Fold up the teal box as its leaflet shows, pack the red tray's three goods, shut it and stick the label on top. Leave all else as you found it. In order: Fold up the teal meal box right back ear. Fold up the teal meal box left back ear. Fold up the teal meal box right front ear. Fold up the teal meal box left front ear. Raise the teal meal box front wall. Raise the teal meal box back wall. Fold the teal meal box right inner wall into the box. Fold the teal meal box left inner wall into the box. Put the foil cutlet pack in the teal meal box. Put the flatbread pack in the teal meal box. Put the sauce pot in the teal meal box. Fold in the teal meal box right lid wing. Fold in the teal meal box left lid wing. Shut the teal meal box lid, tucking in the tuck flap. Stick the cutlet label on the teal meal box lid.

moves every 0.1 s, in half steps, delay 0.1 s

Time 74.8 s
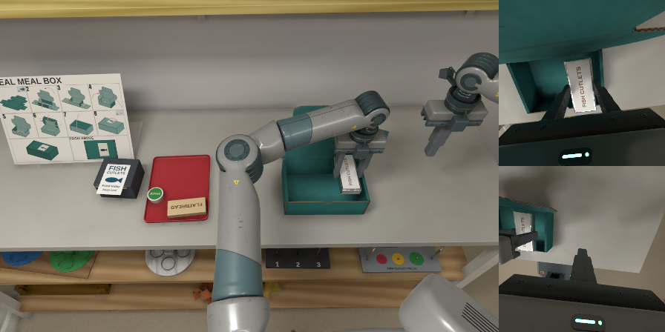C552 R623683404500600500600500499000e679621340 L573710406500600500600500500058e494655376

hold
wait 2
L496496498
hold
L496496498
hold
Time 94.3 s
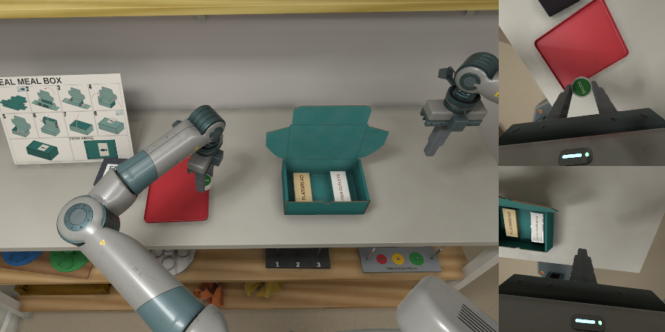C552 R623683404501600500600499499000e679622340 L468712401486599505535500594049e416659340

L651482489
L650484488
L649484491
L649486491e607466566
L651488492e615454560
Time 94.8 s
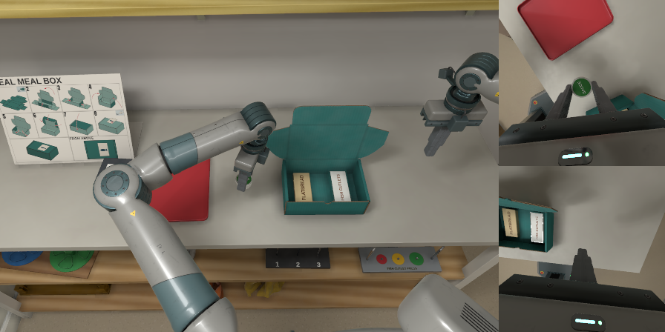C552 R623683404501600500600499499000e679621340 L499708399486599505535500594049e434652355

L650492495e621456555
L650496498e628472555
L651502502e632490552
L649506506e632498547
L648512512e636504542
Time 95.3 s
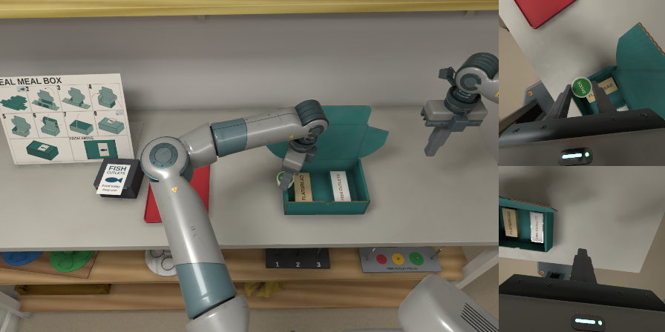C552 R623683404500600500600500499000e679621340 L529707399486599505535500594049e458644367

L634514513
L611514513
L577512508
L542506505
hold
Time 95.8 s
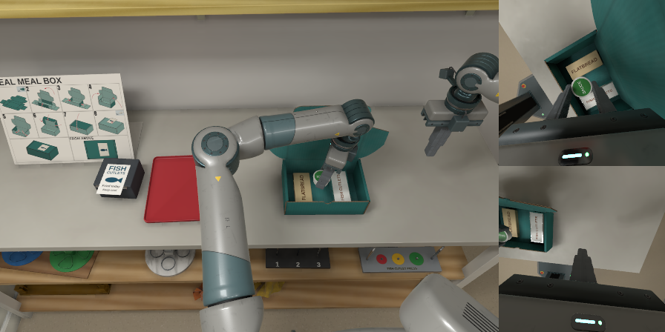C552 R623683404500600500600500499000e679621340 L555710402486599504535501594049e482645374

L502498499
hold
hold
hold
hold
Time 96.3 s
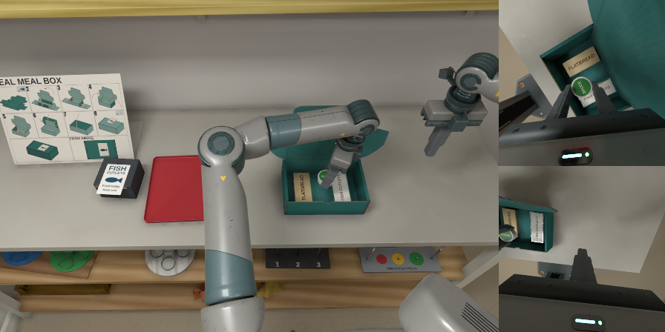C552 R623683404500600500600500499000e679621340 L557710402487599505535500594049e484646374

L495498496
hold
L495500496
hold
hold
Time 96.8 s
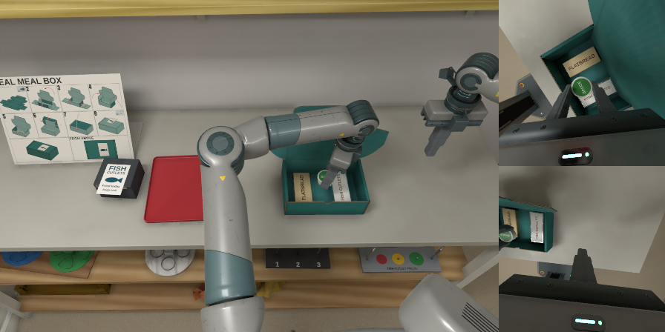C552 R623683404500600500600500499000e680621340 L557710402487599505535500594049e484646374

L497520500
L498546501
L500578500
L500598500
L500598497
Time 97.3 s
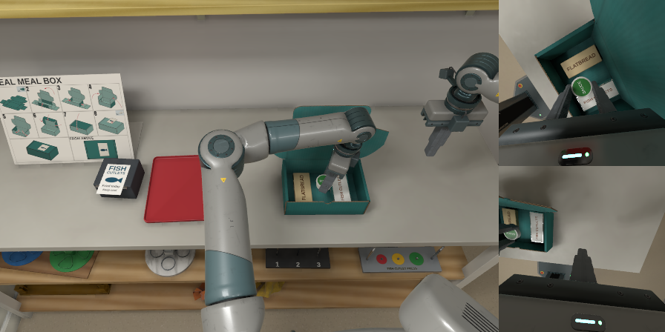C552 R623683404500600500600500499000e679621340 L557718402487599505535500594049e484649375

L498586497
L498560497
L498538497
hold
L499506498502500499511
